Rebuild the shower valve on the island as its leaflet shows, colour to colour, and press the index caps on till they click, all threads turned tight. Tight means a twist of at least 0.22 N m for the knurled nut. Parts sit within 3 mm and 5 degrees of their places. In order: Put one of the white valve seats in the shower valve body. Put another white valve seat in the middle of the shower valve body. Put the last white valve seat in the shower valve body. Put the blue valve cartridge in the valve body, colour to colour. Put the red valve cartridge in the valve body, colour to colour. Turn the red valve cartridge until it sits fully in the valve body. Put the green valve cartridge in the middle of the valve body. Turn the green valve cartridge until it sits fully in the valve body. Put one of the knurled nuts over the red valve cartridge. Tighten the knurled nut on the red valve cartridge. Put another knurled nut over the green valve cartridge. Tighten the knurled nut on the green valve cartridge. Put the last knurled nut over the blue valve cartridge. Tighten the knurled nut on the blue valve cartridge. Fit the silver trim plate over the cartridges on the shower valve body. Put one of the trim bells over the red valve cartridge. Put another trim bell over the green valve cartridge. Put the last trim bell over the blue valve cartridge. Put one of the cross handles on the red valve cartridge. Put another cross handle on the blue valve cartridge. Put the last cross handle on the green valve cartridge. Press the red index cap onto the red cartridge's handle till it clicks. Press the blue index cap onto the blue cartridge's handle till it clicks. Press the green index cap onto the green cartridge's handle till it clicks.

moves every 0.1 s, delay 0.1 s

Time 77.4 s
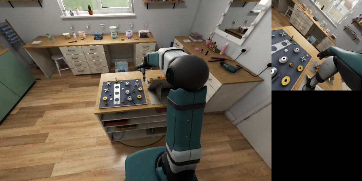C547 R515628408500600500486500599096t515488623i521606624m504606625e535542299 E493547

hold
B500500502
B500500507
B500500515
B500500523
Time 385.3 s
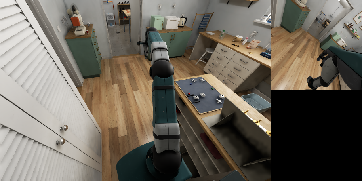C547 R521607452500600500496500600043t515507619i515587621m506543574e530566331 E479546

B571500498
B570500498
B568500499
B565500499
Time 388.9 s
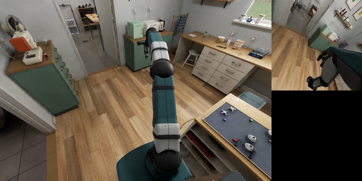C547 R522607452500600501496499600043t515507619i515587621m506543574e529566332 E479546

B569497456
B570497455
R501500500 B571497454
B573497453
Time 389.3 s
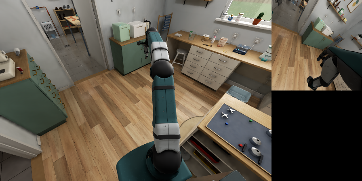C547 R522607452500600501496499600043t515507619i515587621m506543574e529566336 E479546

B574497452
B575496451
B575496451
B575496452
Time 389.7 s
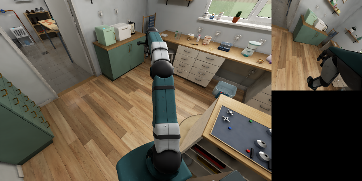C547 R522607452500600501496500600043t515507619i515587621m506543574e529566336 E479546

B574496453
B574496453
B572497454
B571497455
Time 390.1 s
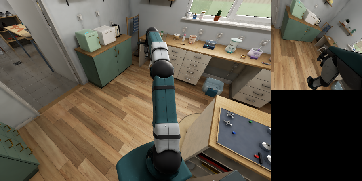C547 R522607452500600500496500600043t515507619i515587621m506543574e529566335 E479546

B571497454
B569497455
B566497457
B564497458
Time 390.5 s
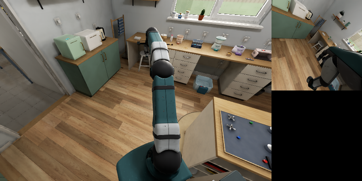C547 R522607452500600500496500600043t515507619i515587621m506543574e529566335 E479546

B561497460
R500500500 B559497462
B556497465
B553498468
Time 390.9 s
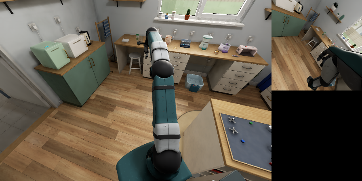C547 R522607452500600500496500600043t515507619i515587621m506543574e529566335 E479546

B549498470
B545498471
B542498474
B538499478
